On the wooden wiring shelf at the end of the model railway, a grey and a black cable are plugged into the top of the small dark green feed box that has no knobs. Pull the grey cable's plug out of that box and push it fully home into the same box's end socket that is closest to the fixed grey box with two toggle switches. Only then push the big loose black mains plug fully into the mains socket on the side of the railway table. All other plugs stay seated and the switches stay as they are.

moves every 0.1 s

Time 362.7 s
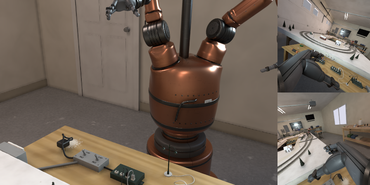C521 R488519497514546412402492481081t513490603i518589604m503590605r489590602e510474614 L621568482410535474473503596081t513510603i518411604m503411605r489410602e651494563

hold
Rm500499500
Ri498500500m500484499r500491501
Ri496500500m500463488r500464495
Ri496500500m501452468r502446473
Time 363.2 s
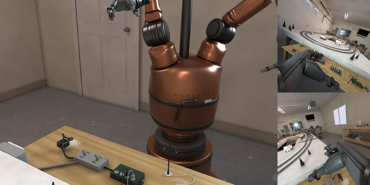C521 R488519497514546412402492481074t513490603i515589604m503563600r489567602e510474614 L621568482410534474473503596081t513510603i518411604m503411605r489410602e651494563

Ri497500500m502463463r502455456
Rm502483472r502479460
Rr501496477
Rm500498494
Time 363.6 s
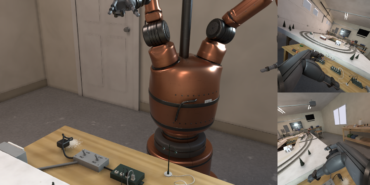C521 R488519497514546412402492481061t513489603i513589604m505537567r491534558e510474614 L621568482410534474473503596081t513510603i518411604m503411605r489410602e651494563

Rt500501500i500499500m500500496r500500497
R502498494500498500500t500511501i500489501
R506496485499494500500t500514501i500486501
R511496475499489501500t500515501i500485501
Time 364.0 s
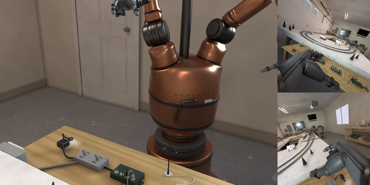C521 R490518493519545413403492475044t513500604i513577605m505537563r491534556e508473612 L621568482410534474473503596081t513510603i518411604m503411605r489410602e651494563

R514497468499486501500t500512500i500487500
R512498474499489500500t500513500i500487500
R506499488t500513500i500488500
R501499498500499500500t500501500i500499500
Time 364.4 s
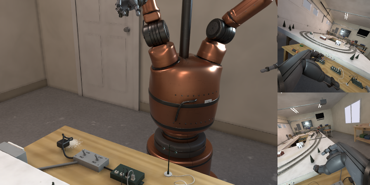C521 R494517484529544415407492463022t513515605i513562605m505537563r491534556e502472604 L620568481410534474473503596081t513510603i518411604m503411605r489410602e651494563

R500499501t501516497i501485497m500500498r500500499
Rt500502500i500497500m500500499r501500500
Rt500503500r501500500
Rt501511497i501490497r500500499
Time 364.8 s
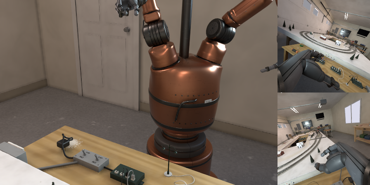C521 R494517484529545416407492463015t513520604i513557605m505537562r492534555e502472604 L621568481410534474473503596081t513510603i518411604m503411605r489410602e651494563

Rt500502500i500498500m500500501r499500500
R501499498500498500500t499499501i499503501
R504499493500497500500r500500501
R506500488500495500500
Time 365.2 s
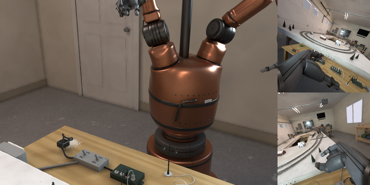C521 R495517482532545416409491461014t513521605i513558606m505537562r491534555e501472603 L621568482410534474473503596081t513510603i518411604m503411605r489410602e651494563

R508501484500493501500t500498500e496498484
R511503480501491501500e497497480
R513505477502490501500e495498476
R514508475503488501500e493499473
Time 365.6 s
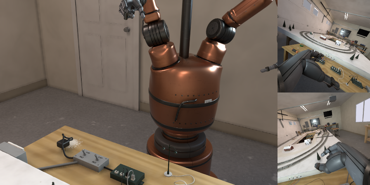C521 R500519473543547423415491448015t512520605i513559606m505537562r492534556e499471595 L621568482410534474473503596081t513510603i518411604m503411605r489410602e651494563

R515512473504487501500e493500469
R517517472506486502500e493501465
R517523472508486503500e494503462
R515528473510487504500
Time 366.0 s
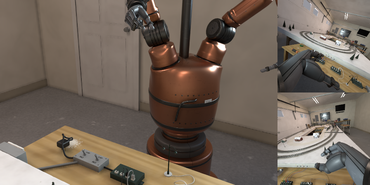C521 R508528462555556438428495431016t512520605i513559606m505537562r492534556e496472580 L621568481410534474473503596081t513510603i518411604m503411605r489410602e651494563

R513534475512488505500
R510539476513488506500
R506544477514489508500
R501547479515492509500e499515457
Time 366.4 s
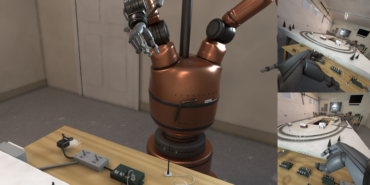C521 R512543453558570458439502421016t512520605i513559606m505537562r492534556e494476562 L621568482410534474473503596081t513510603i518411604m503411605r489410602e651494563

R498549481515494511500e501516458
R491553482516495514500e502520456 L500499501
R488551482514497516500e504521459
R485545484511498516500e505521464
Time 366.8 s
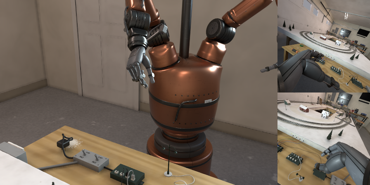C521 R509565446546586479444509417016t513520605i513559606m505537562r492534556e495484544 L621568481410535474473503596081t513510603i518411604m503411605r489410602e651494563

R483541485509499516500e506521467
R483537486508500516500e507522470
R483532486506501516500e508521473
R484527486504501515500e508520477
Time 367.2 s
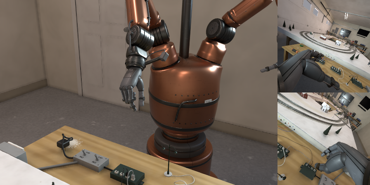C521 R500583440521597491443505418016t513520605i513559606m505537562r492534556e498494531 L621568481410534474473503596081t513510603i518411604m503411605r489410602e651494563

R485523487502501514500e507519480
R487519489501501512500e506517483
R490514490500501510500e505513487
R493510492499500508500e505511489
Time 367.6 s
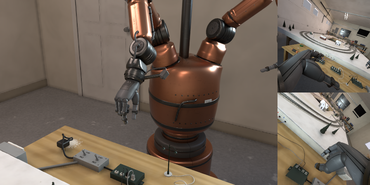C521 R495591435505600492442496419016t513520605i513559606m505537562r492534556e500501523 L620568482410534474473503596081t513510603i518411604m503411605r489410602e651494563

R495506494499500506500e504508493
R497503497500500504500
R499501499
hold
hold
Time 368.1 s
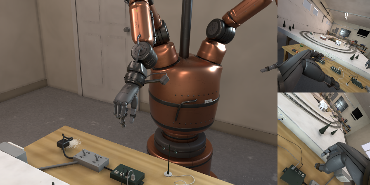C521 R493593433500600492442493419016t513520605i513559606m505537562r492534556e501503521 L621568482410534474473503596081t513510603i518411604m503411605r489410602e651494563

R500500500
R500503500 L500503500
R500508500e499508500 L500509500e500509500
R500515500e499516501 L500515500e500516501
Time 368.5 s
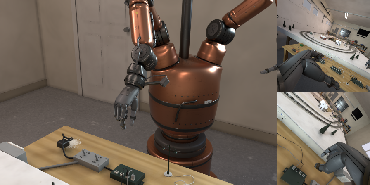C521 R493594433500600492442493419016t513520605i513559606m505537562r492534556e501505521 L621569481410534474473503596081t513510603i518411604m503411605r489410602e651496563

R500522501e500521500 L500521501e500521500
R500525501e501522498 L500525501e501523497
R500523500e501521499 L500524500e501522498
R500521500e500521500 L500521500e500521500
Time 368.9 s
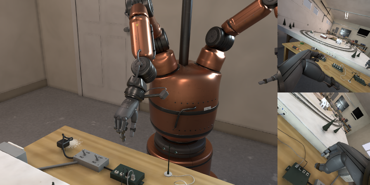C521 R493605433500600492442493419016t513520605i513559606m505537562r492534556e502514521 L621580482410534474473503596081t513510603i518411604m503411605r489410602e651506562

R500519500e500520501 L500519500e499520501
R500520501e500521501 L500519501e500521501
R500521500e500521500 L500521500e500522500
R500521500e500521500 L500522500e500521500
